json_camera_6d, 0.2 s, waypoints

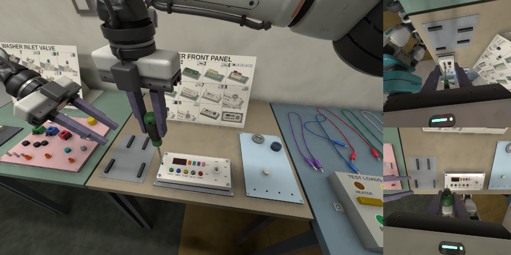R -86 2 343, 0 71 71, 96 20 -20, 32. L -231 15 413, 70 57 43, 14 -70 70, 46. Base. Camera 450, 0 -71 -70
{"right": {"position": [-0.086, 0.002, 0.343], "rotation": [0.283, -0.676, 0.680, 0.959, 0.201, -0.199], "gripper": 0.032}, "left": {"position": [-0.231, 0.015, 0.413], "rotation": [-0.700, 0.434, 0.567, 0.138, -0.697, 0.704], "gripper": 0.046}, "base": [0.000, 0.000, 0.000]}

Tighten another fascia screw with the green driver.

{"right": {"position": [-0.083, -0.005, 0.355], "rotation": [0.143, -0.700, 0.700, 0.990, 0.097, -0.106], "gripper": 0.000}, "left": {"position": [-0.231, 0.015, 0.413], "rotation": [-0.700, 0.434, 0.567, 0.138, -0.696, 0.704], "gripper": 0.046}, "base": [0.000, 0.000, 0.000]}
